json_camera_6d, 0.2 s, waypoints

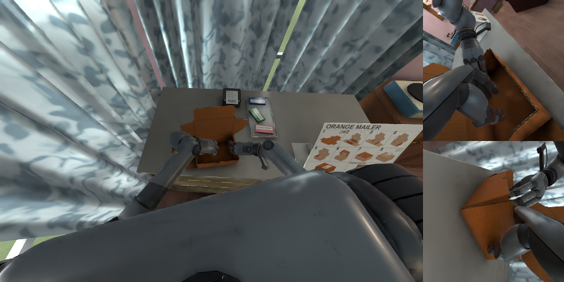R 127 35 795, -25 -18 95, -97 1 -25, 3, tips 14 38 122, 24 56 124, 6 58 125, -14 62 121. L -20 59 737, -2 27 96, -100 7 -4, 33, tips 17 -22 124, 26 -71 125, 6 -72 125, -15 -72 121. Base. Head -14 62. Camera 1529, 0 -47 -88
{"right": {"position": [0.127, 0.035, 0.795], "rotation": [-0.031, 0.984, 0.173, -0.968, 0.014, -0.250], "gripper": 0.003, "thumb": [0.014, 0.038, 0.122], "index": [0.024, 0.056, 0.124], "middle": [0.006, 0.058, 0.125], "ring": [-0.014, 0.062, 0.121]}, "left": {"position": [-0.020, 0.059, 0.737], "rotation": [0.081, 0.961, -0.266, -0.996, 0.072, -0.044], "gripper": 0.033, "thumb": [0.017, -0.022, 0.124], "index": [0.026, -0.071, 0.125], "middle": [0.006, -0.072, 0.125], "ring": [-0.015, -0.072, 0.121]}, "base": [0.000, 0.000, 0.000], "head": [-0.246, 1.081]}

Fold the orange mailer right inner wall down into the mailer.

{"right": {"position": [0.132, 0.038, 0.809], "rotation": [-0.037, 0.977, 0.210, -0.967, 0.018, -0.253], "gripper": 0.000, "thumb": [0.022, 0.073, 0.103], "index": [0.022, 0.035, 0.114], "middle": [0.006, 0.046, 0.119], "ring": [-0.014, 0.057, 0.119]}, "left": {"position": [-0.019, 0.057, 0.739], "rotation": [0.081, 0.961, -0.265, -0.996, 0.071, -0.047], "gripper": 0.033, "thumb": [0.017, -0.021, 0.124], "index": [0.025, -0.071, 0.125], "middle": [0.006, -0.071, 0.124], "ring": [-0.015, -0.072, 0.121]}, "base": [0.000, 0.000, -0.001], "head": [-0.242, 1.080]}
